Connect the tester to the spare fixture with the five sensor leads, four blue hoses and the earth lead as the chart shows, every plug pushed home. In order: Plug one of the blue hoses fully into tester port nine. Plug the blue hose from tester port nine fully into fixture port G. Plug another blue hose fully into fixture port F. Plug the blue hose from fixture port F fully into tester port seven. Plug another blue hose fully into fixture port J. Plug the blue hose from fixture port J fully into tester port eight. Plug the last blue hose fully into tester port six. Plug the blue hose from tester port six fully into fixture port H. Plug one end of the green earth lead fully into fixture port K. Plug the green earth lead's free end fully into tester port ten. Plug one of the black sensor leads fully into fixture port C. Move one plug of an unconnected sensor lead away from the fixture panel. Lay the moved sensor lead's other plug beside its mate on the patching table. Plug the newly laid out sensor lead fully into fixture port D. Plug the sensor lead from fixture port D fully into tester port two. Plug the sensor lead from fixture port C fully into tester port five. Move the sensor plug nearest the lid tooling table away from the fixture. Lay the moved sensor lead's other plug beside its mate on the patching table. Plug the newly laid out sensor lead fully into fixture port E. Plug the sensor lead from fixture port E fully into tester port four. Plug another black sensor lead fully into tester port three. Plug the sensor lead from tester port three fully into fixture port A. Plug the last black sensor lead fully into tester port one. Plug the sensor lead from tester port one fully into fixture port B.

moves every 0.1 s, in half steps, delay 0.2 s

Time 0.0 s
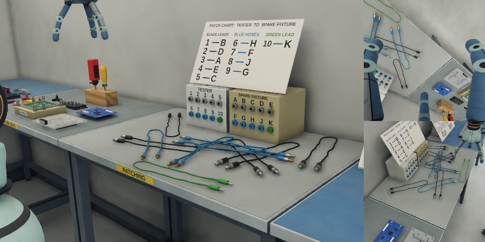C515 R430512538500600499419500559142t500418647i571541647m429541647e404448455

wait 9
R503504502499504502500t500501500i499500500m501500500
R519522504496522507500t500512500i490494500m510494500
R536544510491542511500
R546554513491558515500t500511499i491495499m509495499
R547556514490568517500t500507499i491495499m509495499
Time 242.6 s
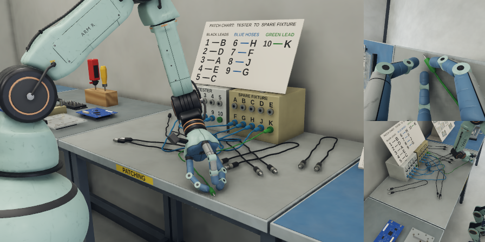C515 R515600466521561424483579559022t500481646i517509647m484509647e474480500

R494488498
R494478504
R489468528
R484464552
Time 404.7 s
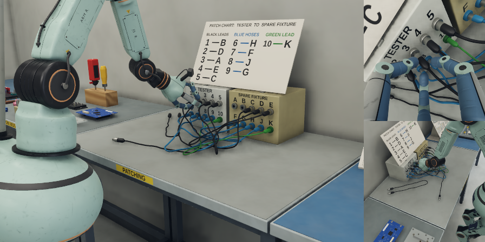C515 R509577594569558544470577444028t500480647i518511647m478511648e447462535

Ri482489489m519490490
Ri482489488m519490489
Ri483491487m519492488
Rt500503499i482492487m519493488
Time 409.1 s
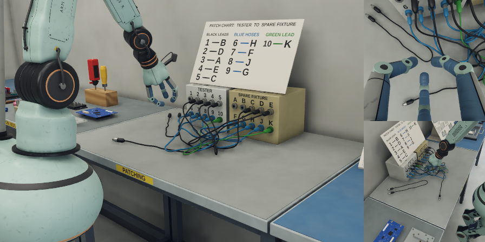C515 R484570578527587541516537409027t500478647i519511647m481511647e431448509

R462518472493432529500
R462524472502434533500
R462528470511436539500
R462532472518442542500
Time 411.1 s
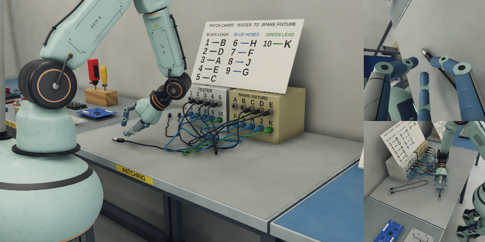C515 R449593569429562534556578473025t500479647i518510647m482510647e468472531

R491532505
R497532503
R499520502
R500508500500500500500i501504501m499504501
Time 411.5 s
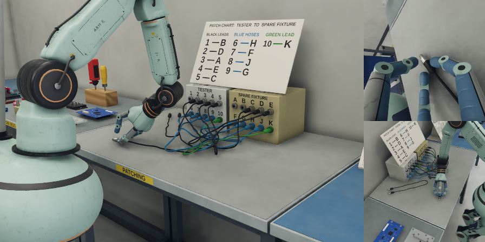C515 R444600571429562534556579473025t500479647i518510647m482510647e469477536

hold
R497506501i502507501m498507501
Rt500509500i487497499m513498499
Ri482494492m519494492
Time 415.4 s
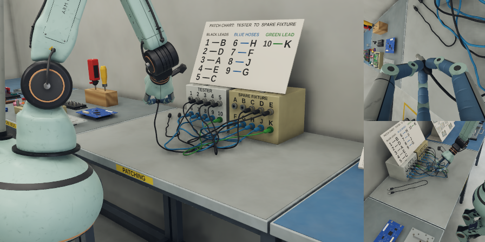C515 R479566564491561579505579439008t500490645i512504645m488504645e446451507

R576504492506552513500
R580510493506552513500
R585512493506550511500
R584512495506548511500
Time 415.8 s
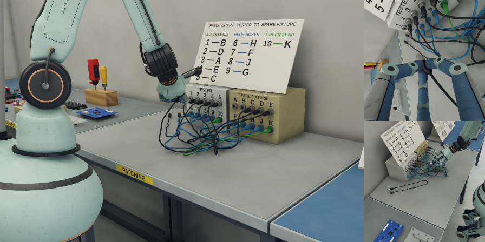C515 R496566561517559579475580446008t500490645i512504645m488504645e446451506

R583512496507544509500
R585518503507538509500
R582522511508532507500
R570526524507522505500
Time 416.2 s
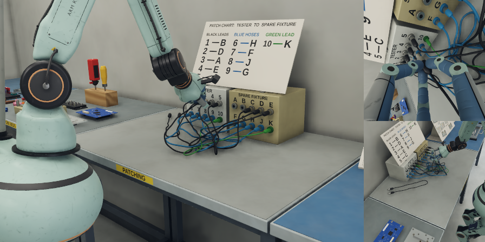C515 R515569560539557572452579463008t500490645i512504645m488504645e453454508

R558528532505512504500
R543526532502506501500
R530522527
R513512516
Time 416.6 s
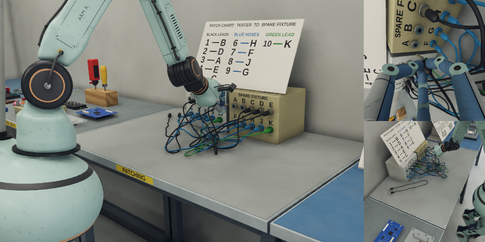C515 R530575565546556569444578473008t500490645i512504645m488504645e463461513

hold
hold
hold
R499500502
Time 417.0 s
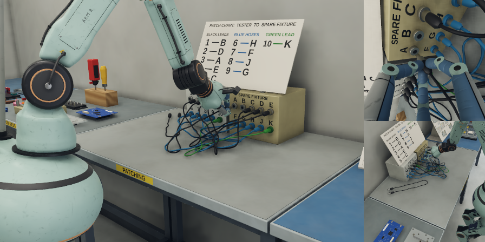C515 R533577567547556568444579474008t500490645i512504645m488504645e466464515

R503498503
R513496505
R514496508499500502500
R508500507
R502504507
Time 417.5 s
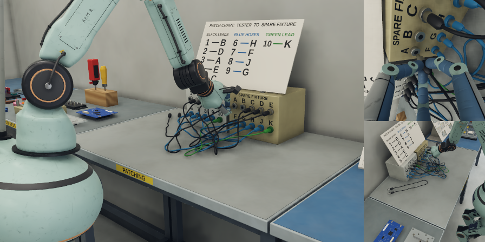C515 R534577568547556568444579474008t500490645i512504645m488504645e466464515

R500504506
R500502506
R502502505
R503500503
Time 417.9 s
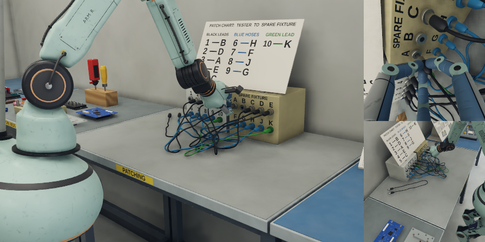C515 R535577570546557568444578473008t500490645i512504645m488504645e467464516

R503498503t500497503
R505500504t500496505
R503500503t500495506
hold
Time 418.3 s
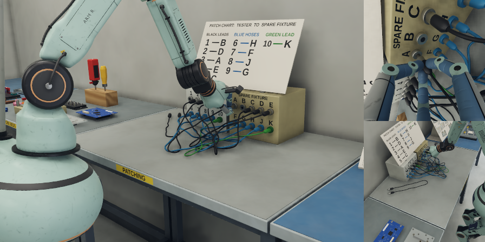C515 R535577570546557568444578473008t500490645i512504645m488504645e467465516

Rt500500501
Rt500504497
R505500504
R509500510
R511498511
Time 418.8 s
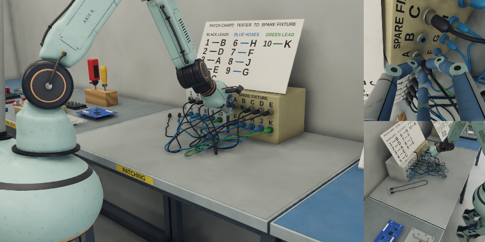C515 R535577570546557568444578473011t500485650i512504645m488504645e467465516

hold
hold
Rt500501498
Rt500502497
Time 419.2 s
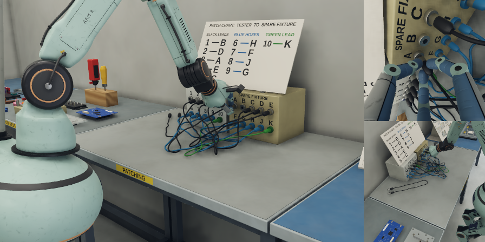C515 R536577571546557568444578473010t500488648i512505645m488505645e467465517

R503502503t500501499i493498497m507498497
R500502500t500499501i499500500m501500500
R499500497t500497502i502501500m498501500
R497500497t500495501i503502500m497503500
R492502493499500502500t500490500i506504500m494505500
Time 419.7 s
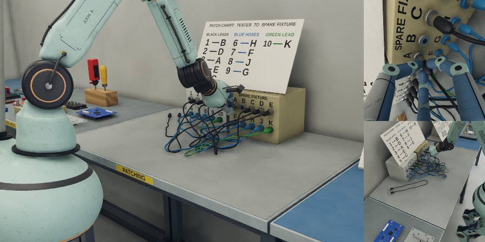C515 R536577571546557568444578473010t500488647i513505645m487505645e467465517

R489502489497500501500t500493500i506506501m494506501
R491500490497500501500t500496499i503504501m497503501
Ri499501501m501501501
hold
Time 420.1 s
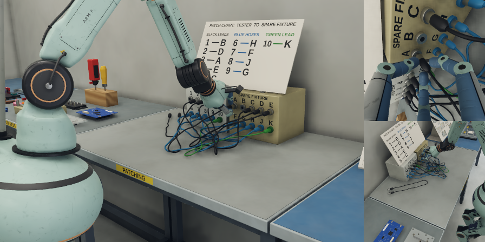C515 R535577569546557568443578473024t500480647i518509645m482509645e466464516

Rt500501500
hold
Rt500507500i486492496m514492495
Ri482489489m519489489
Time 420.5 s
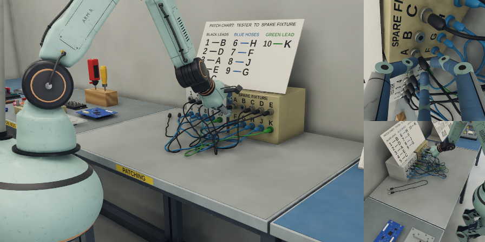C515 R534577569546558567443577472024t500480647i517510646m483510646e466464516

Ri482490489m518489489
Ri482491487m518490487
Rt500503500i481493487m519493487
Rt500505499i480495487m519494487
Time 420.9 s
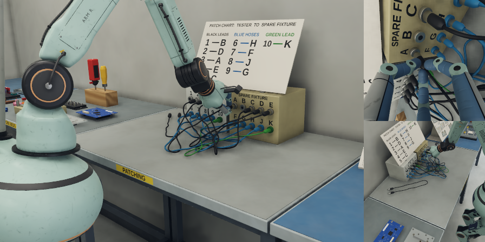C515 R534577569546558567443577472007t500485647i510503643m491503643e466464516

Rt500507498
R500500500t500509497
R500500500t500510496
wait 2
R505500504
R509500510
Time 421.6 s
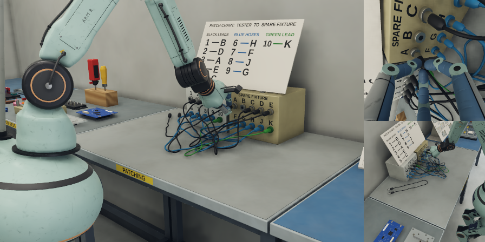C515 R534577569546558567443577472006t500486647i509503643m491504643e466464516

R512500513
R516500515
R516500515
R514500514
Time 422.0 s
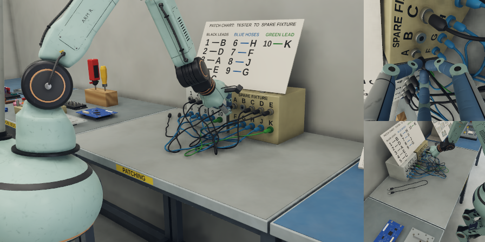C515 R535577569546558567443577472006t500488647i509505643m491505643e466464516

R512500513
hold
Rt500495501
Rt500493501
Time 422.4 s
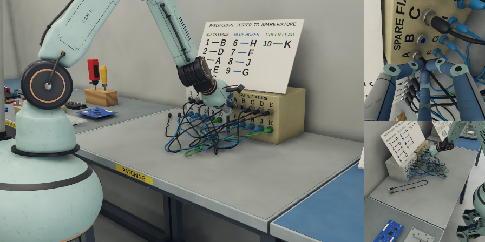C515 R536577570546558567443577472006t500489646i509507643m491507643e467464516

R511500511t500489501i502501502m497500502
R506500507t500491500i512506505m488506505
R503500503t500495500i514507506m486507506
R498504499t500499499i513506504m487506504
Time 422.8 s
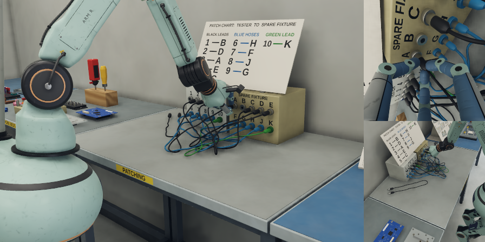C515 R536577570546558567443577472013t500481647i510507643m490507643e467464516

R492502493i503501501m497501501
R490496487t500501500i498499499m502499499
R489488485i496498499m504498499
R476476473498498499500
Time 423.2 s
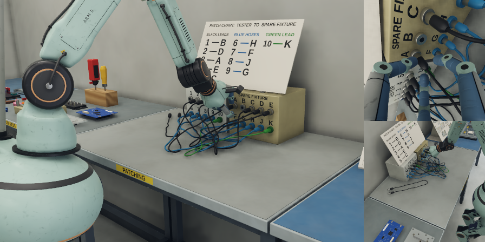C515 R535578570546558567443577472033t500478646i523513648m478512648e467464516

R462466461495492496500
R448466464485470488500
R436474477473448481500
R439484491468436477500
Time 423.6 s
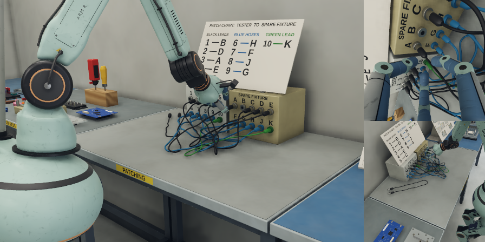C515 R528572563544559568447578467027t500479647i519511647m481511647e461459512

R446492500468434477500
R453498505469432475500
R458500509471432476500
R461500511471432476500
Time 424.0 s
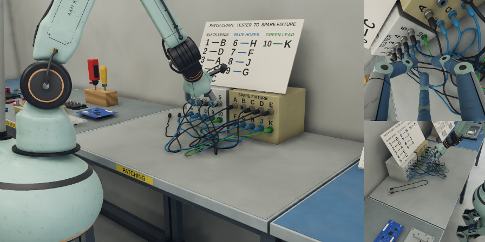C515 R515569561523569569485573433027t500479647i519511647m481511647e453454508

R461502511472430474500
R464504514474430474500
R468506515475432477500
R467506517475432477500
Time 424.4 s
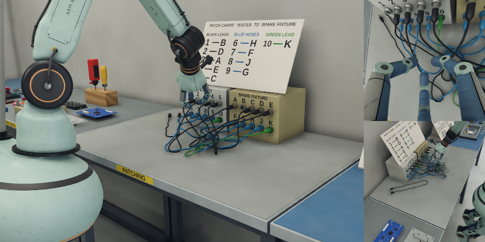C515 R506569563503580560537555425027t500479647i519511647m481511647e449453509

R469508518475432475500
R470510521475430475500
R470512522477430478500
R471514523477430478500
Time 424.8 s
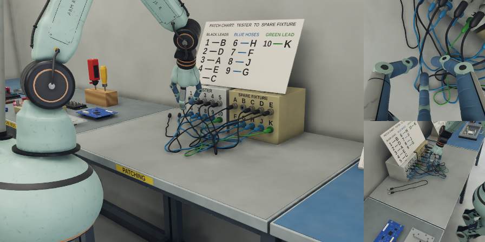C515 R499571566492590542579531447027t500479647i519511647m481511647e448453512

R473516526477430478500
R472518528478432479500
R472522528478432479500
R470532527478430480500
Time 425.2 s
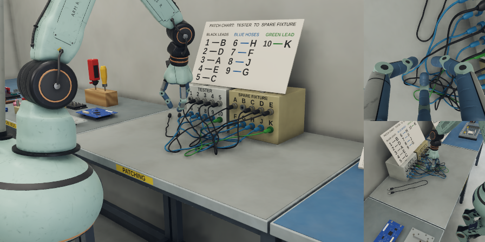C515 R492575571492597521599510493027t500479647i519511647m481511647e447454518

R473538526478436485500
R483540517484456492500
R493538508493480495500
R497524503499492497500
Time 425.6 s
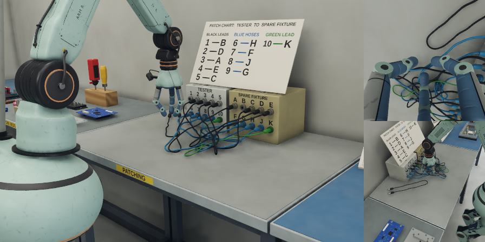C515 R487582576499600502591500541027t500479647i519511647m481511647e447458526

R498508499500498500500
hold
R500500500
R501502503t500502500i498499500m501499500
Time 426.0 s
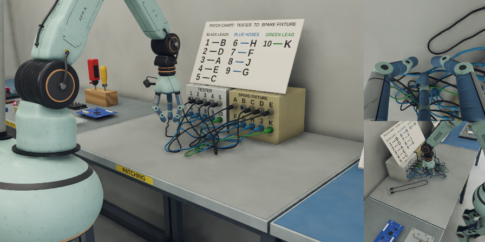C515 R486586577500600500589500547027t500479647i519511647m481511647e448460530

R503512503t500508497i489494495m510494495
R504522506t500503500i496498500m503498500
R505534509t500510496i487493494m513493494
R505542509t500498501i502501502m498502502
